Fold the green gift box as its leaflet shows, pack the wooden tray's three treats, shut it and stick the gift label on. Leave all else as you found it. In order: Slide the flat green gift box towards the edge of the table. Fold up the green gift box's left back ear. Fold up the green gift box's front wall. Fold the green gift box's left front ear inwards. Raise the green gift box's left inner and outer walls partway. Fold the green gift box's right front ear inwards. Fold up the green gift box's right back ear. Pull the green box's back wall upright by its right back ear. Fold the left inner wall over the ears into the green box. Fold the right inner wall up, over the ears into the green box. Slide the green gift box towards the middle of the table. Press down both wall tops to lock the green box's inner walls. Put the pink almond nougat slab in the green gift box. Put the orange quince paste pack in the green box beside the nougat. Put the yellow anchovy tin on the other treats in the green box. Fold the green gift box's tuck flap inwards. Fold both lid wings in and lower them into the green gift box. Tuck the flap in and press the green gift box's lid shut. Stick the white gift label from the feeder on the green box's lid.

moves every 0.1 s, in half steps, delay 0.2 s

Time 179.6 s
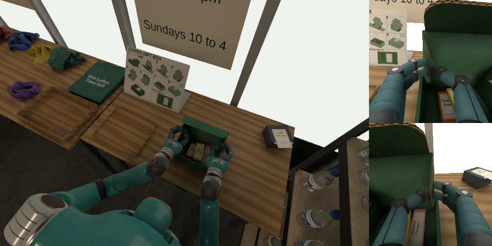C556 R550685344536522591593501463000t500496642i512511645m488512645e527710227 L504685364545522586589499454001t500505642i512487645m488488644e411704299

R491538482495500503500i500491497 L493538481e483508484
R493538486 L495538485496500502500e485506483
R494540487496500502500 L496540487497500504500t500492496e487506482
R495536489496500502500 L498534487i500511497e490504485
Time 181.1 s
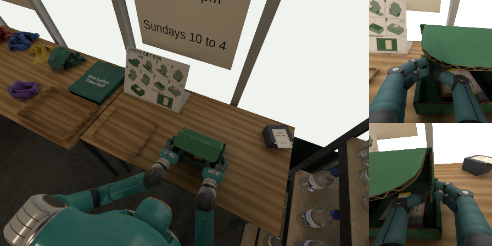C556 R546698337536525590593502462002t500494643i512514646m488513646e522712216 L500697357545526585588498453000t500505643i512486646m488490644e404707291

Rt500482502i500516500m500517500
Rt500486502i500515500m500516500 L502504499
Rt500493501i500506500m500509500 Lt500490495i500511497m500504500
Ri500498501m500499501
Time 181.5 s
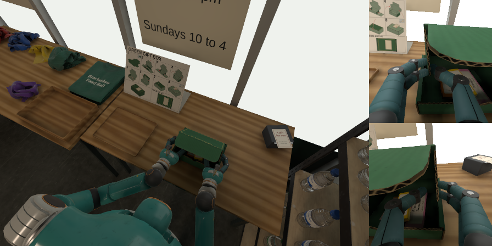C556 R546698337536526590593502462028t500480644i512525646m488526646e522712216 L500697357546526585588498453000t500505643i512488646m488489644e405707291

Rt500498500i500495500m500494500
R499500498i500496500m500493500 Lt500490494m500506498
Rm500496500
Ri500498500
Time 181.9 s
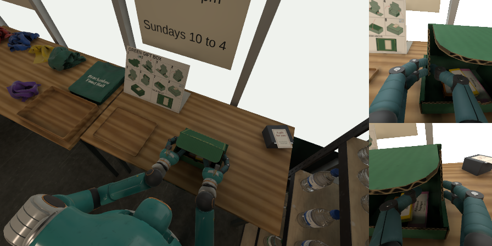C556 R546698337536526590593502462039t500473645i512529647m488531646e522712216 L500697357546526585588498453000t500504643i512488646m488489645e405707291

Rm500497500
R498498496i500498500
R494494478m500497500
R490492461i500498500m500497500
R488490452m500497500
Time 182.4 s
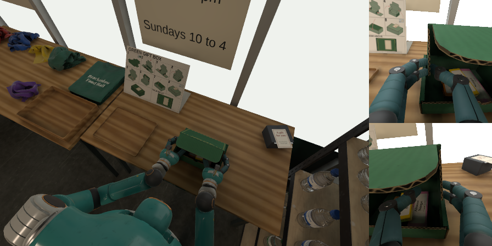C556 R546698337536526590593502462038t500472645i512528647m488528647e522712216 L500697357546526585588498453000t500504643i512488646m488489645e405707291

R496488451499500498500e503500456
R530488443491496487500i500501500m500501500e552494452
R561488439481490476500i500501500e598486450
R559480453477486471500e608480471
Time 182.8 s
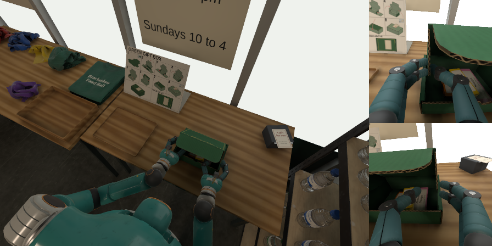C556 R544695327536526590593501463036t500472645i512526647m488525647e521712207 L500697357546526585588498453000t500504643i512488646m488489645e405707291

R540472476476486469500e598478501
R526460498473486468500e593476535
R522450509473484468500e593468559
R520444514473484468500e592462571
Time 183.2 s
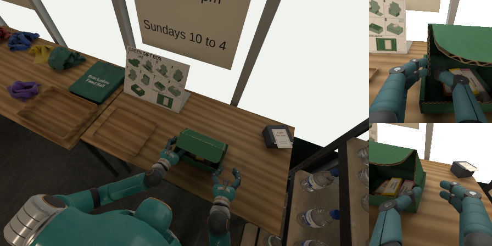C556 R555691317534532588593477472037t500472645i512527647m488526647e542708201 L500697357546526585588499453000t500504643i512488646m488489645e405707291

R518444514472484469500e584454577
R508444512473482471500e574450573
R498452510475480472500e564448567 L501502502500500500500
R486458511473478473500
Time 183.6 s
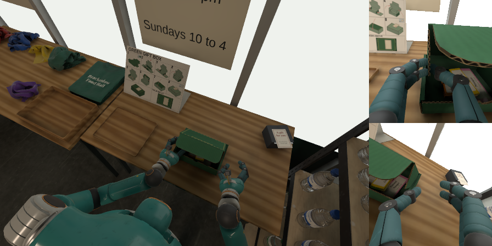C556 R559679320533542585587452490037t500472645i512527647m488527647e561700215 L500697357546526585588499453000t500504643i512489646m488489645e405707291

R475458517473478473500
R465458524475476472500
R456466528473476473500
R451474528473476473500
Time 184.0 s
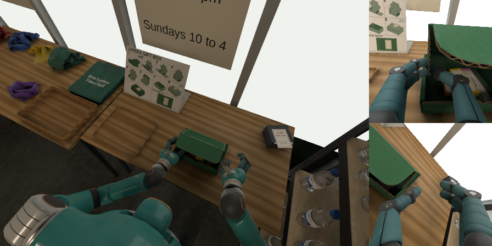C556 R556669322530552580575435514037t500472645i512527647m488527647e573689232 L500698357545526585588499453000t500504643i512489646m488489645e405707291

R445482529474476475500
R435494532478474477500
R425506534483470479500
R413516536483468479500e470472561
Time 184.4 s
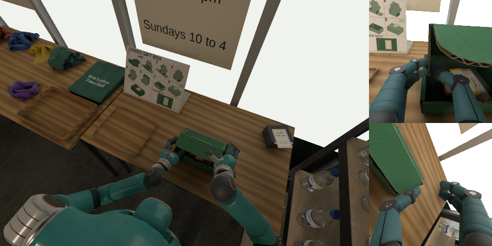C556 R545664328527561574556427540037t500472645i512527647m488527647e574677251 L500697357545526585588499453000t500504643i512489646m488489645e405707291

R404522536484468481500e464472562
R417524530484470481500e466478550
R438526524485472483500
R467526514490480489500
